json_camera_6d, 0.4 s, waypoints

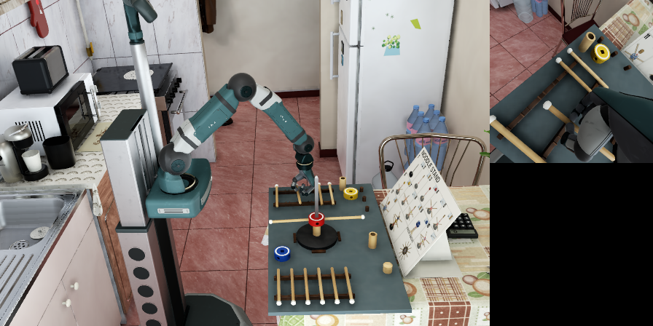R 211 124 2021, -54 72 44, 84 48 24, 0, tips 18 37 106, 19 54 108, 7 44 68. Base. Camera 1192, -8 -87 -50
{"arm": {"position": [0.211, 0.124, 2.021], "rotation": [0.045, -0.500, 0.865, 0.842, 0.484, 0.236], "gripper": 0.000, "thumb": [0.018, 0.037, 0.106], "index": [0.019, 0.054, 0.108], "middle": [0.007, 0.044, 0.068]}, "base": [0.000, 0.000, 0.000]}

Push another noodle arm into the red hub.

{"arm": {"position": [0.254, 0.142, 1.950], "rotation": [0.036, -0.499, 0.866, 0.843, 0.480, 0.242], "gripper": 0.000, "thumb": [0.021, 0.057, 0.093], "index": [0.024, 0.034, 0.092], "middle": [0.007, 0.044, 0.065]}, "base": [0.000, 0.000, 0.000]}
